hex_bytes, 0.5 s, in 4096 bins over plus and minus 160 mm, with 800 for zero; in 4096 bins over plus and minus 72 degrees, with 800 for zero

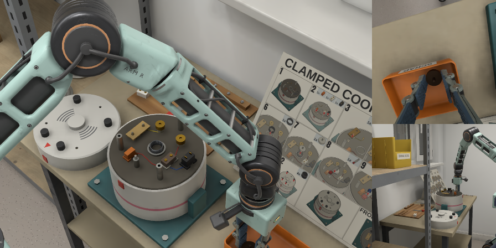R 111 994 540, 1 100 0, -74 0 68, 32. Base. Camera 1754, -1 75 66, 100 2 0

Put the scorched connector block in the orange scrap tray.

800800800800800800A7F800800800
